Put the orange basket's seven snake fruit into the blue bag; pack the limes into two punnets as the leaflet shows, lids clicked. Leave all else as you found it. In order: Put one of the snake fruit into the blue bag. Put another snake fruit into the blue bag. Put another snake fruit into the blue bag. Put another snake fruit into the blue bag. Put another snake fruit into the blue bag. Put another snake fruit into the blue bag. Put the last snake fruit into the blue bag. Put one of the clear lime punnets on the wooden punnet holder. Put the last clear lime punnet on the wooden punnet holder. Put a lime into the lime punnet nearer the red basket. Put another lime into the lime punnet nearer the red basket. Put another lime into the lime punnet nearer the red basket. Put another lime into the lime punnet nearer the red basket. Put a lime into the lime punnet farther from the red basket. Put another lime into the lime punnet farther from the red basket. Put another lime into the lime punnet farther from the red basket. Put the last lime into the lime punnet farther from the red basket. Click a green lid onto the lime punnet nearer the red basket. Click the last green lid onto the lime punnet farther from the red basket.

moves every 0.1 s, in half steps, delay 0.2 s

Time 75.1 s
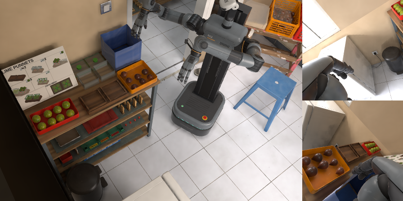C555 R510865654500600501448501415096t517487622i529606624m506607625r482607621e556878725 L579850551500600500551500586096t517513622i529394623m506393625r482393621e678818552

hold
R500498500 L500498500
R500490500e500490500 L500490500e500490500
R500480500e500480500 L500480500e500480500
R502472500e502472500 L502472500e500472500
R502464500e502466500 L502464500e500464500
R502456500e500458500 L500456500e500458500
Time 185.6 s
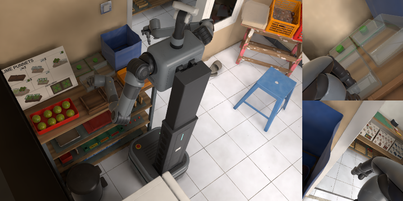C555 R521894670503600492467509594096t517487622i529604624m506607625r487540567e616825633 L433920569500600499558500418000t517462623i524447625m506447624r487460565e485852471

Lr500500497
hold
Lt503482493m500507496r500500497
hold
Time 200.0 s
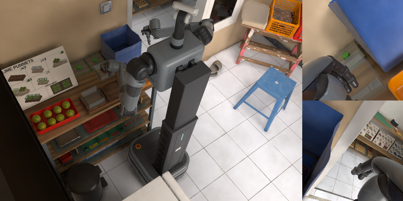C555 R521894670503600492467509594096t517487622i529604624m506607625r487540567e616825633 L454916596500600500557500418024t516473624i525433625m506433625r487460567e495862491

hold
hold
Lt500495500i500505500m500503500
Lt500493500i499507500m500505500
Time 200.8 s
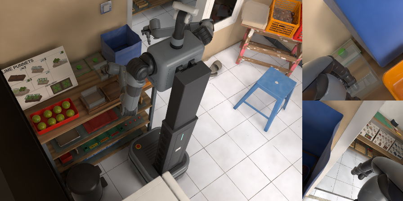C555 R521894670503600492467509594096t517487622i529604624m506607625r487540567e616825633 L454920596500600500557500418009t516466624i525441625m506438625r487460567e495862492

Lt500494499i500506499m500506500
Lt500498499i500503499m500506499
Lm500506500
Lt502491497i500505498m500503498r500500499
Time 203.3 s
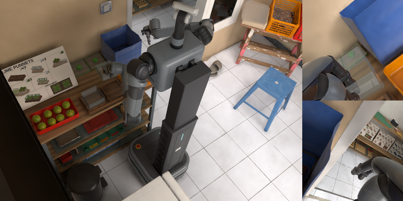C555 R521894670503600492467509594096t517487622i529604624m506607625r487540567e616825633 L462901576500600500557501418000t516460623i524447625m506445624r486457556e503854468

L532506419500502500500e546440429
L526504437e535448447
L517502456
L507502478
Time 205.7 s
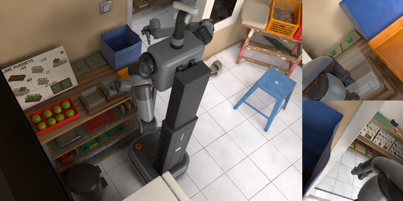C555 R521894670503600492467509594096t517487622i529604624m506607625r487540567e616825633 L474907553500600501560501420000t516460623i524447625m506445624r486457556e521840452

L496510500506498500500
L498510498508498504500t504480492i499512495m500506498
L498510498508498504500
L498510498506498504500
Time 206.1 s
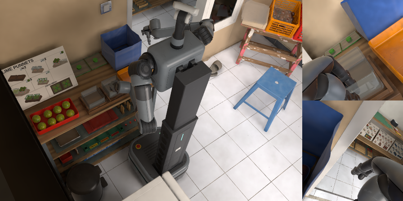C555 R521894670503600492467509594096t517487622i529604624m506607625r487540567e616825633 L474909552502600506561504421000t516461624i524447625m506446624r486457556e523839452

L498510498506498506500
L500510498508500506500
L502508496508500504500
L502508496506498504500
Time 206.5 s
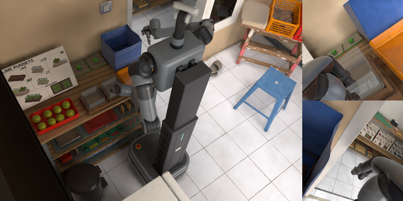C555 R521894670503600492467509594096t517487622i529604624m506607625r487540567e616825633 L474911552498599511561510422000t516461624i524447625m506446625r486457556e528838452

hold
hold
hold
hold
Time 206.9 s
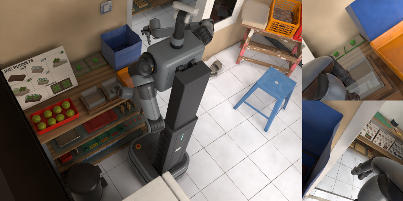C555 R521894670503600492467509594096t517487622i529604624m506607625r487540567e616825633 L474912552496599514562514422000t516460623i524447625m506445625r486457556e531837453

hold
hold
Lt502487496i499508497m500505498
Lt501497499i500502499m500501499
Lt500501500i500499500m500499500
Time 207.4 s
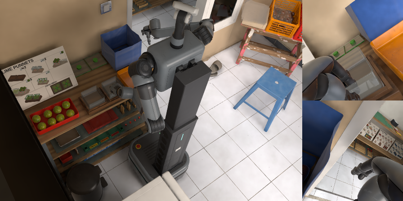C555 R521894670503600492467509594096t517487622i529604624m506607625r487540567e616825633 L474912551496599514562514422000t516461624i524446625m506445625r486457556e531837453

Lt500501500i500499500m500499500
Lt500502500i500498500m500498500
Lt500502500i500498500m500498500
Lt500507500i501489501m500493500r500501502
Lt500509500i501490500m500492500r500501505
Li501493499r500501505
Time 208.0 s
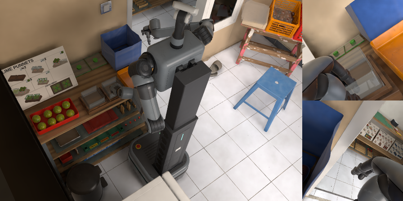C555 R521894670503600492467509594096t517487622i529604624m506607625r487540567e616825633 L474912551496599514562514422004t516463624i524443625m506442625r486457556e531837453

Lr500501505
Lt501501500r500501505
Lr500501505
hold
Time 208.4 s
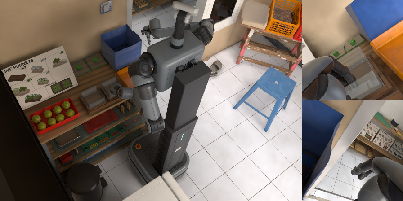C555 R521894670503600492467509594096t517487622i529604624m506607625r487540567e616825633 L474912551496599514562514422020t516471624i525435625m506435625r487459562e531837453

hold
hold
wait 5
L500480500
L500456500
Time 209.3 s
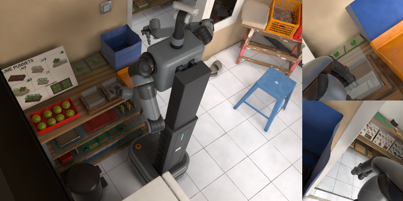C555 R521894670503600492467509594096t517487622i529604624m506607625r487540567e616825633 L474912551496599514562514422020t517471624i525435625m506435625r487459566e531837453

L496440496500498500500
L486436490500494500500t500503500i500498500m500498500
L455446475498484500500t500508500i501492500m500492500
L425460462498476500500t500514500i501487500m500487500
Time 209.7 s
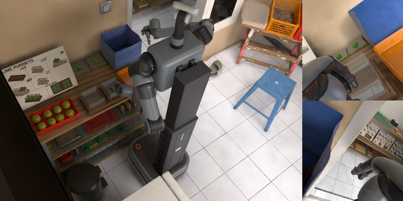C555 R521894670503600492467509594096t517487622i529604624m506607625r487540567e616825633 L473902551495599514563514423020t517471624i525434625m506434625r487459566e530833449

L411476452498472500500t500517500i502484500m500483500
L405488450498472502500i501488500
L403494450498472502500e476514503
L405498448498472502500
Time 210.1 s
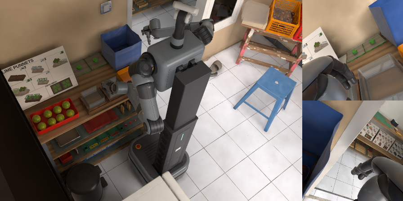C555 R521894670503600492467509594096t517487622i529604624m506607625r487540567e616825633 L457894542493599512575513436051t517487624i527420625m506419625r487459566e527834449

L405502448498472502500
L403506448496470502500
L403508450496470502500
L405512450498472502500
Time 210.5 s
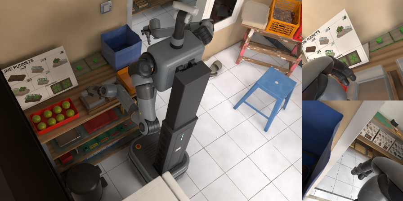C555 R521894670503600492467509594096t517487622i529604624m506607625r487540567e616825633 L435894531490599509587513453059t517491624i527416625m506415625r487459566e521838451

L405516450498472502500e456528519
L405520450498472500500
L409528452498472502500
L419534458496474502500
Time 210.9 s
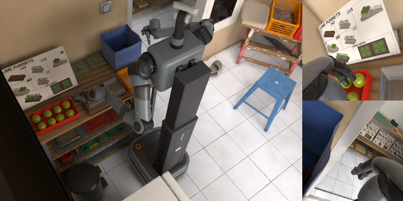C555 R521894670503600492467509594096t517487622i529604624m506607625r487540567e616825633 L414897520488599505595513473059t517491624i527415625m506415625r487459566e511844455

L443536471496480502500
L468532485498486502500
L488520492
L498508498
